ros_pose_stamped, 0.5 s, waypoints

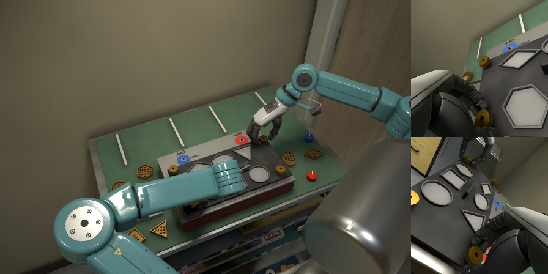R 592 -90 936, 0 0 -100, 13 99 0, 28, tips 15 25 125, 24 68 125, 7 68 125. L 465 187 936, 0 0 -100, -83 -56 0, 28, tips 16 -25 124, 24 -68 125, 6 -69 126. Base. Camera 14 309 1683, 64 -23 -73, -37 -93 -3
right_pose: {position: {x: 0.5918, y: -0.0904, z: 0.9365}, orientation: {x: -0.064, y: -0.998, z: 0.000, w: 0.002}}
right_gripper: {position: 0.0283}
right_thumb: {thumb_x: 0.0150, thumb_y: 0.0251, thumb_z: 0.1247}
right_index: {index_x: 0.0243, index_y: 0.0684, index_z: 0.1254}
right_middle: {middle_x: 0.0065, middle_y: 0.0684, middle_z: 0.1251}
left_pose: {position: {x: 0.4654, y: 0.1874, z: 0.9360}, orientation: {x: 0.884, y: -0.467, z: -0.002, w: 0.001}}
left_gripper: {position: 0.0284}
left_thumb: {thumb_x: 0.0156, thumb_y: -0.0253, thumb_z: 0.1243}
left_index: {index_x: 0.0244, index_y: -0.0684, index_z: 0.1251}
left_middle: {middle_x: 0.0062, middle_y: -0.0690, middle_z: 0.1256}
base: {forward: 0.0000, left: 0.0000, turn_left: 0.000}

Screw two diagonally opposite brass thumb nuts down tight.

right_pose: {position: {x: 0.5908, y: -0.0888, z: 0.9366}, orientation: {x: 0.248, y: -0.969, z: -0.003, w: -0.002}}
right_gripper: {position: 0.0280}
right_thumb: {thumb_x: 0.0152, thumb_y: 0.0251, thumb_z: 0.1247}
right_index: {index_x: 0.0242, index_y: 0.0683, index_z: 0.1253}
right_middle: {middle_x: 0.0065, middle_y: 0.0679, middle_z: 0.1251}
left_pose: {position: {x: 0.4658, y: 0.1885, z: 0.9365}, orientation: {x: 0.985, y: -0.174, z: 0.000, w: -0.006}}
left_gripper: {position: 0.0287}
left_thumb: {thumb_x: 0.0154, thumb_y: -0.0251, thumb_z: 0.1243}
left_index: {index_x: 0.0243, index_y: -0.0685, index_z: 0.1251}
left_middle: {middle_x: 0.0062, middle_y: -0.0691, middle_z: 0.1256}
base: {forward: 0.0003, left: -0.0002, turn_left: 0.000}
